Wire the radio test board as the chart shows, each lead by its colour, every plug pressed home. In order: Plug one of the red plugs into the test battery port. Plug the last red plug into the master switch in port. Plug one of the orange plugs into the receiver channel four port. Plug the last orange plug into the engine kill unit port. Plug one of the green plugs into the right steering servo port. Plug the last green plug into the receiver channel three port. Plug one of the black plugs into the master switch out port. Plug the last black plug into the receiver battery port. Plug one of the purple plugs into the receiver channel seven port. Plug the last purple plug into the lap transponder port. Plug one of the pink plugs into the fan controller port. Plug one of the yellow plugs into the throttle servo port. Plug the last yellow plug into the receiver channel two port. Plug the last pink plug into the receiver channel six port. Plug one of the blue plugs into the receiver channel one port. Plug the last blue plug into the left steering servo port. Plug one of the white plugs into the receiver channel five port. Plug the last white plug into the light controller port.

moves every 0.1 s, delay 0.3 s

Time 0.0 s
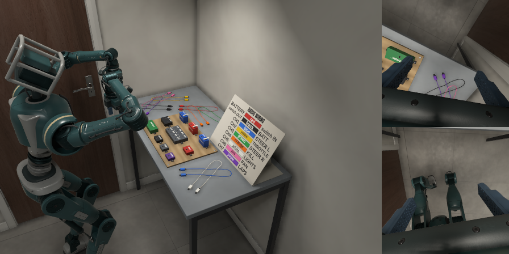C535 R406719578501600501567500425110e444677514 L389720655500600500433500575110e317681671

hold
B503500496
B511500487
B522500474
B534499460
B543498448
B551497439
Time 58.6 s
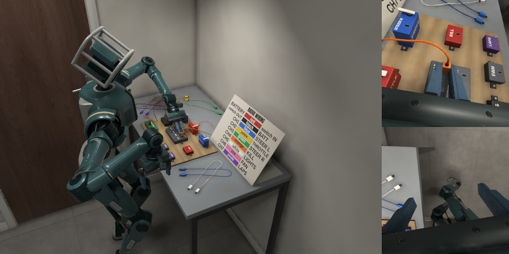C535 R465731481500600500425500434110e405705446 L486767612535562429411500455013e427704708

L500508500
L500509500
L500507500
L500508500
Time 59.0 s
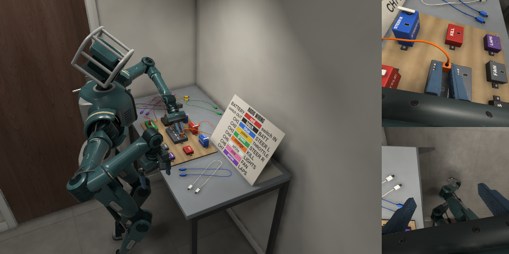C535 R465731481500600500425500434110e405705446 L486768612536561430411501455013e428705708

L500509500
hold
hold
L501501500501500501500
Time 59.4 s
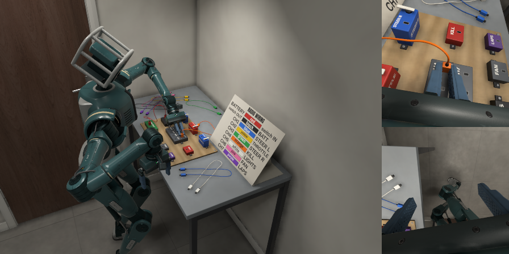C535 R464731481500600500425500434110e405705446 L486769612536561429411501455013e427705708

L500502500501500502500
hold
hold
hold
L500500500500500500500
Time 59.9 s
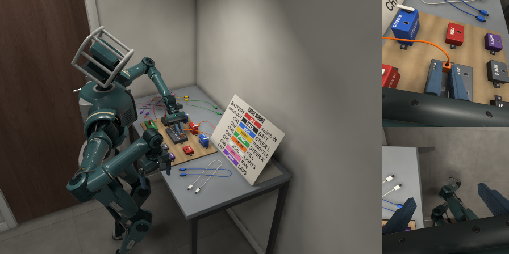C535 R465731481500600500425500434110e405705446 L486769612535562430411500455013e428705708

hold
hold
hold
L500500500500500500512
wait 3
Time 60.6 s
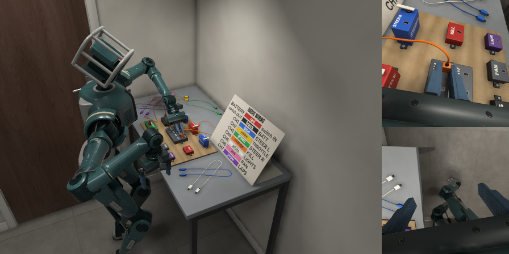C535 R465731481500600500425500434110e405705446 L486769612535562430411500455022e427705708

hold
L498499505
L495496512
L491485522501499501500
L488473530501498502500
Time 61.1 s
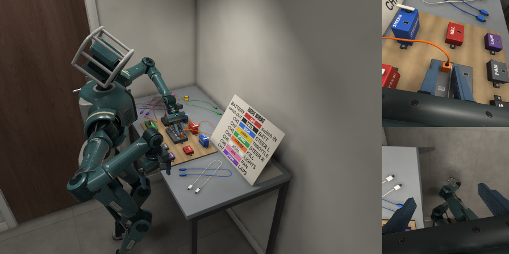C535 R465731481500600500425500434110e405705446 L485769614535562430411500455025e427705708

L492467524503493509500
L500468514506486517500
L509472509508481523500
L512476511508477526500
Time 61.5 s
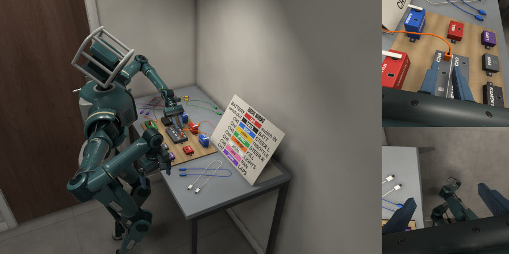C535 R465731481500600500425500434110e405705446 L481759623535565433413496451025e413701713

L513481514507475526500
L514484516506474526500e523480490
L516488518505475525500e522481489
L517491520504475525500e520483489
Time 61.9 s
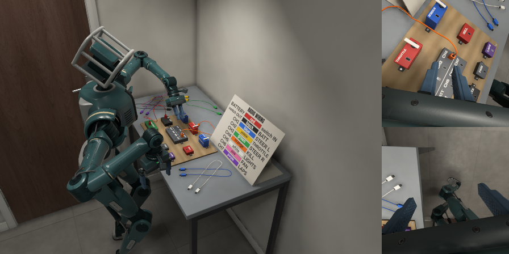C535 R465731481500600500425500434110e405705446 L486748629525584452444473422025e420694710

L517494521503474525500
L517496521502473524500
L518499522501473524500
L518501522500473524500
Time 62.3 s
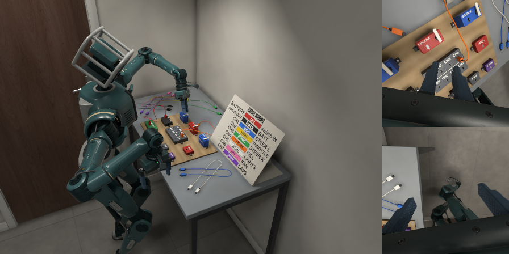C535 R465731481500600500425500434110e405705446 L492744636510592462483464408025e429687706

L518504523499474524500
L519506523498474524500
L519509523497474523500
L518512522496474523500
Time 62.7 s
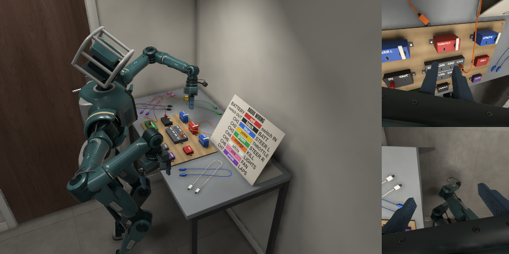C535 R465731481500600500425500434110e405705446 L499744646492592461533466412025e437686701

L517516521494475524500
L517520520493475524500
L515525517492477523500
L511528512491480521500
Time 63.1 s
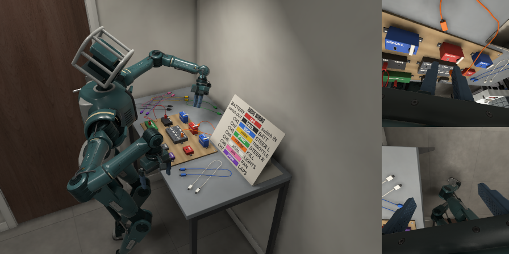C535 R465731481500600500425500434110e405705446 L507749655477583449573479435025e446691695

L506525506493486515500
L502519501496492508500
L500509499498496503500
L500503499
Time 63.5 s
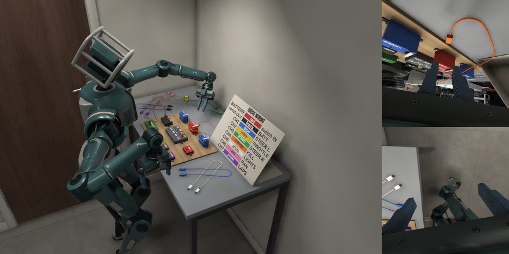C535 R465731481500600500425500434110e405705446 L512760661472567432592498460025e455704686

hold
hold
L497505493501501500500
L494511486502501499500
L493522481503501499500
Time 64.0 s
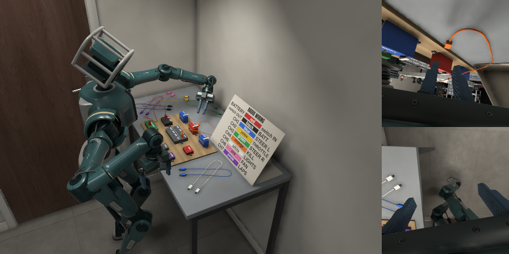C535 R465731481500600500425500434110e405705446 L512762660472565429593500463025e456707686

L493530481503501499500e497503501
L494529485502501499500
L497521492
L499514497
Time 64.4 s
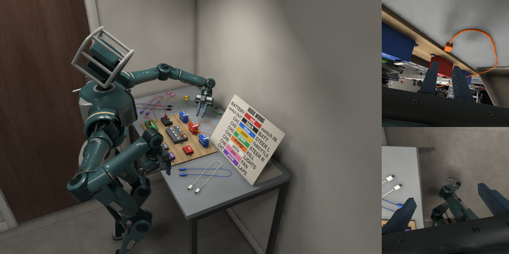C535 R465731481500600500425500434110e405705446 L509769654472567432593501462025e454708687

L500508500
hold
hold
L500500500501500500475
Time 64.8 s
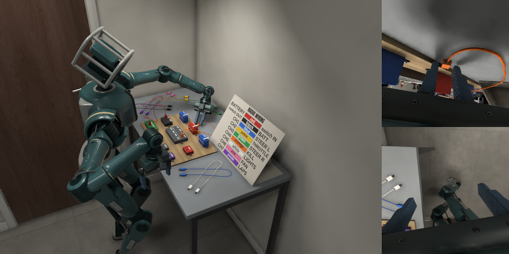C535 R465731481500600500425500434110e405705446 L508777651472568433592500462025e455710686

hold
L500500500500500500500
hold
hold
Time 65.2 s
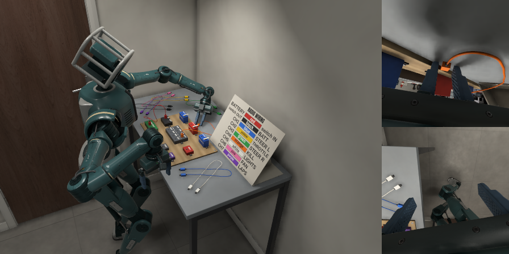C535 R465731481500600500425500434110e405705446 L508778651472569433592500462014e455710686

hold
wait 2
L500493501
L501483501501502499500
L501467500504507495500
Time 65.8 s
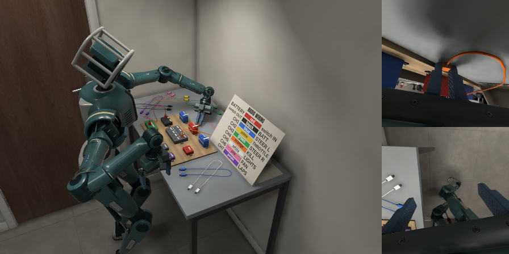C535 R465731481500600500425500434110e405705446 L508777651472569433592500462013e455710686

L500453497506512491500
L499444492508518486500
L499441486509524483500
L498441480509527480500
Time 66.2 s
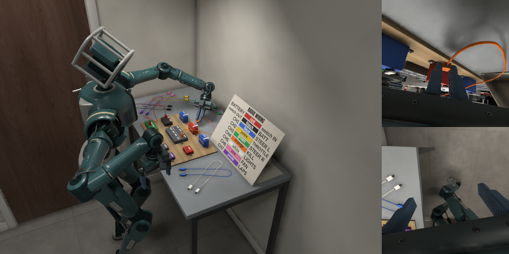C535 R465731481500600500425500434110e405705446 L508765651471574439588496453013e453701689

L497443476507527479500e494458496
L497448470505527478500e495464494
L498454463504528478500
L498467455503528478500
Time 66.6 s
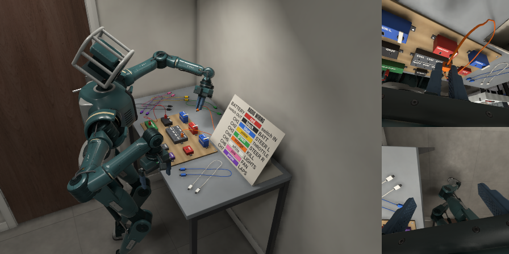C535 R465731481500600500425500434110e405705446 L508740643476589460562483423013e450683689

L496479450501527477500
L491490447500527477500
L487497447498528477500
L484503448497528477500e502494494
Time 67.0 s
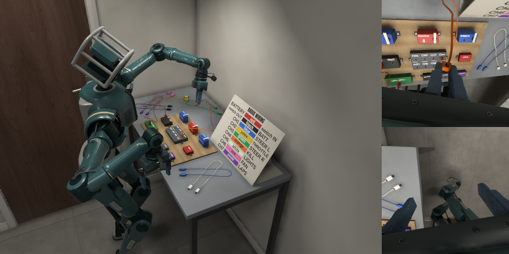C535 R465731481500600500425500434110e405705446 L506724622496596473512473404013e450673685

L481508451496528478500
L480517457496527478500
L482527462494527478500
L487537471493527478500
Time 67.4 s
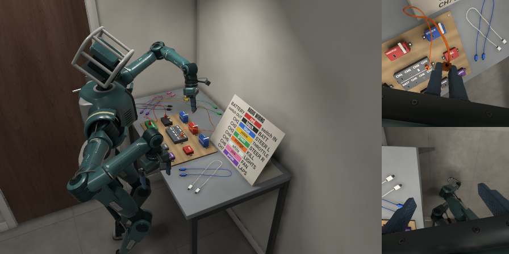C535 R465731481500600500425500434110e405705446 L499726600517593467463475410013e451671682

L491544480493527478500
L495549487492527478500e503535511
L498551490492525480500e503539510
L499549493494518486500e504539506
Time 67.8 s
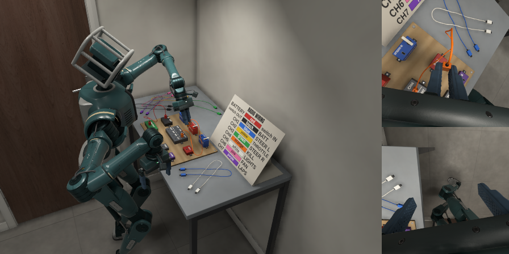C535 R465731481500600500425500434110e405705446 L494740589529584453429486431013e454679684

L500544496496510492500e504533502
L502531498
L502518499
L501507500
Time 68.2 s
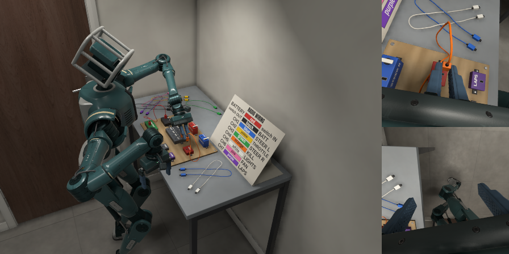C535 R465731481500600500425500434110e405705446 L494760585531572438411499455013e455694686

hold
hold
hold
L499501500
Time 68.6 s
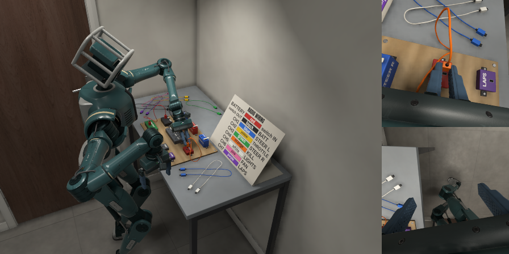C535 R465731481500600500425500434110e405705446 L494765585531572438411499455013e456698685

L497504501
L495507502500500499500
L497508502
L499507501
L500507500
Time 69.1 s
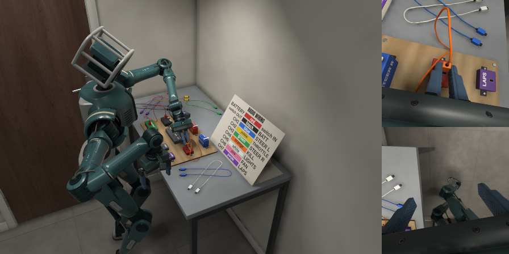C535 R465731481500600500425500434110e405705446 L493766585531572438411500455013e456699686

L500507500
L500508500
L500508500
L500509500
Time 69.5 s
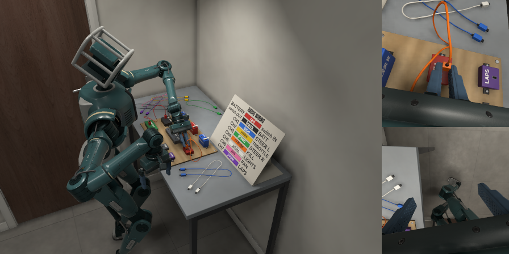C535 R465731481500600500425500434110e405705446 L493769586532572438411500455013e455702686

L500509500
L500509500
L500508500
L500509500
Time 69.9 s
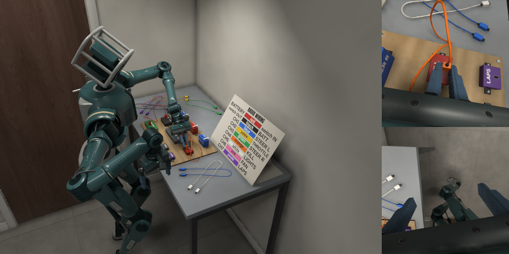C535 R465731481500600500425500434110e405705446 L493770586532571437411501455013e455704687

L500510500
hold
hold
L501502500501500501500
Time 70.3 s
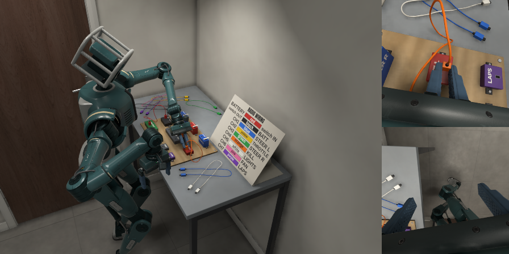C535 R464731481500600500425500434110e405705446 L493770586532571437411501455013e455704687

L500502500502500502500
hold
hold
hold
L500502500500500500512
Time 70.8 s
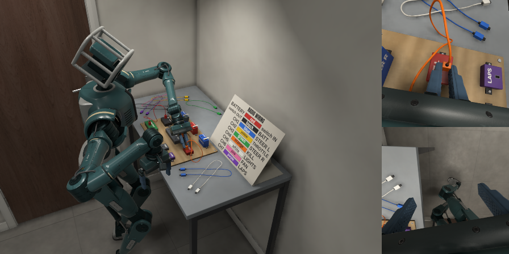C535 R465731481500600500425500434110e405705446 L493770585531572438411500455013e456703686

hold
hold
hold
L500500501
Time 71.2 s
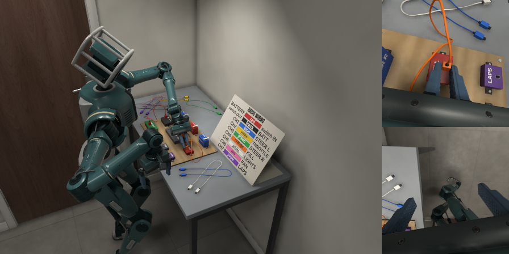C535 R465731481500600500425500434110e405705446 L493771586531572438411500455024e455704686

L497497506
L494491512
L490478521500499501500
L489466525500496503500e477471524
L495456520498487509500e480469517
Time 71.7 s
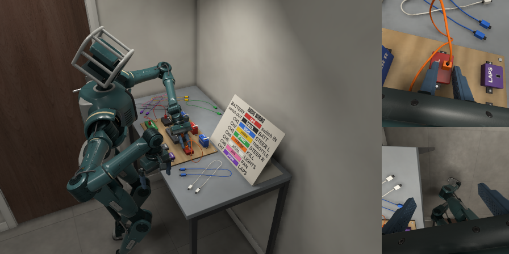C535 R465731481500600500425500434110e405705446 L492769588531572438411500455025e453702689

L503454512496478514500e487473508
L511463516495472518500
L516474527494469519500
L518485534493470519500
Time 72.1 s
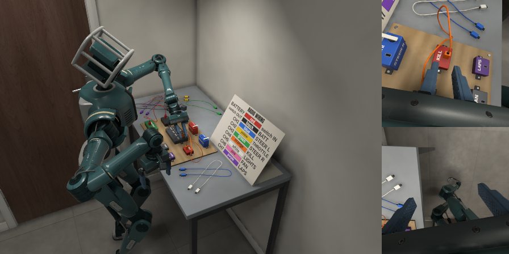C535 R465731481500600500425500434110e405705446 L489752596534573441421489440025e445691696

L520492537493470518500
L520497537492470518500
L521497538491469517500e484500511
L520499538490470517500e486500509
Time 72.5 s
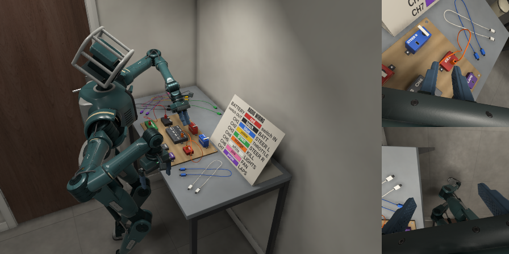C535 R465731481500600500425500434110e405705446 L496744610537578450461464415025e438689701

L520499538490470517500e488500507
L520500538489470517500
L520500538489470516500
L520500539488470515500
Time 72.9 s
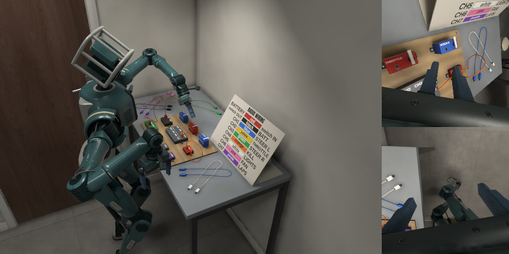C535 R465731481500600500425500434110e405705446 L505743626539580455512447416025e432689705

L520501539487470515500
L520501538486471514500
L520501537486471514500
L520503538485471514500
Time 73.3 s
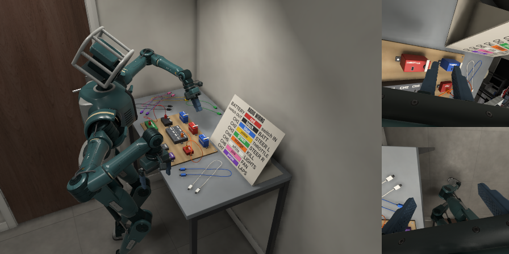C535 R465731481500600500425500434110e405705446 L513743643540581457558441443025e428691707

L521505539484471514500
L520507538483471513500e501504500
L520510537483471512500e503503499
L520513537483471512500
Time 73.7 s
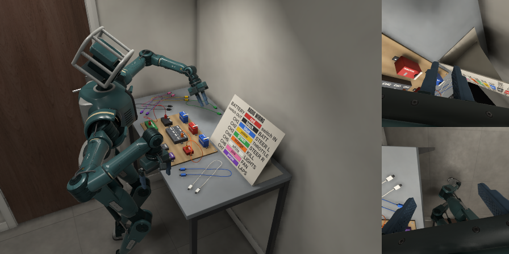C535 R465731481500600500425500434110e405705446 L520744657542579456583447482025e428693707

L519517536481471511500
L519521534480472510500
L518524532481473510500
L517527527481475509500
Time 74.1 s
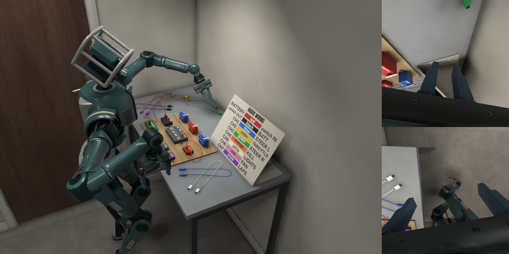C535 R465731481500600500425500434110e405705446 L530750675548574453587468538025e430696707

L515529522483477507500
L510525513488485504500
L506517505493491502500
L503509501
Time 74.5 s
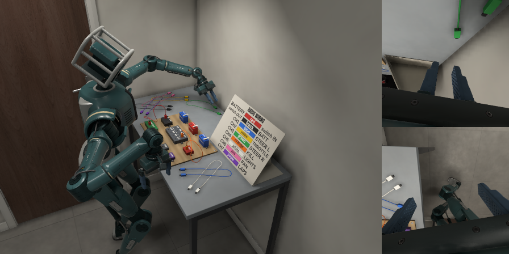C535 R465731481500600500425500434110e405705446 L536759686555568452571492570025e434704704

L501503500
hold
hold
L505504496500499500500
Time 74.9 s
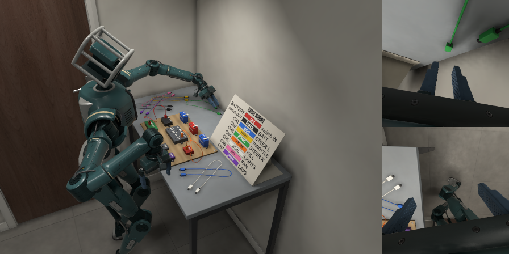C535 R465731481500600500425500434110e405705446 L538766689559566453562500578025e435707703

L509509493
L509517492501498501500
L507522495
L504521496
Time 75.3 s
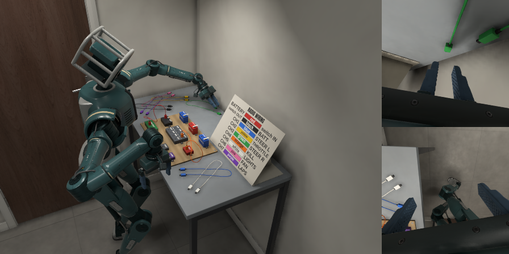C535 R465731481500600500425500434110e405705446 L540767688559566453562500579025e437708702

L503516499500499500500
L501509500
L500505500
hold
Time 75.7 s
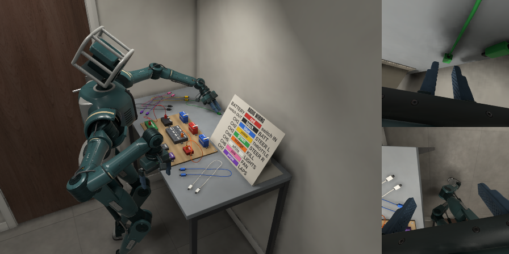C535 R465731481500600500425500434110e405705446 L543776686560567455560500580025e441712699

hold
hold
L500500500500500500475
hold
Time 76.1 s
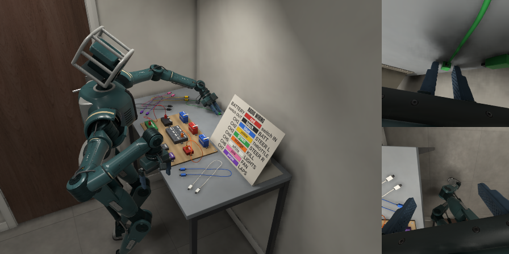C535 R465731481500600500425500434110e405705446 L543777686560567455560500580025e441713699

hold
hold
hold
hold
